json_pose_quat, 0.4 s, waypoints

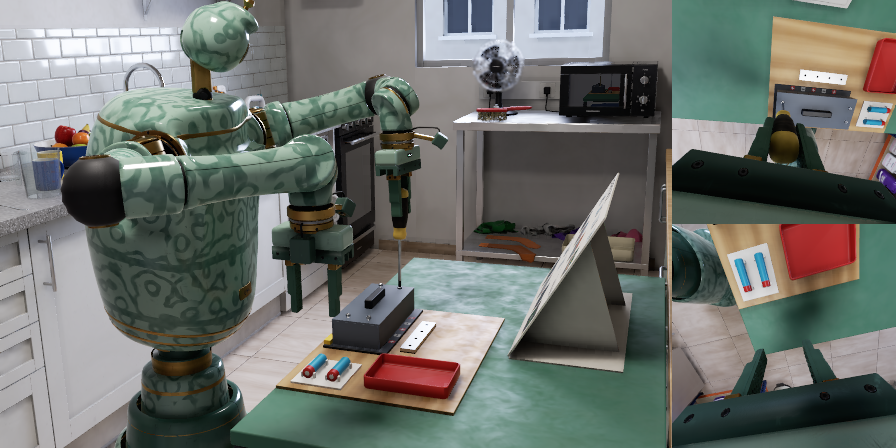R 417 -338 177, 0 1 -100, 99 -11 0, 50. L 455 100 226, 5 -4 -100, -23 -97 3, 29. Base. Camera 768 -1375 568, -28 93 -24, 96 28 -3
{"right": {"position": [0.417, -0.338, 0.177], "rotation": [0.002, -0.744, -0.668, -0.003], "gripper": 0.050}, "left": {"position": [0.455, 0.100, 0.226], "rotation": [0.018, 0.993, -0.115, 0.027], "gripper": 0.029}, "base": [0.000, 0.000, 0.000]}

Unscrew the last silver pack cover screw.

{"left": {"position": [0.454, 0.103, 0.224], "rotation": [0.004, 0.946, 0.323, 0.018], "gripper": 0.019}}
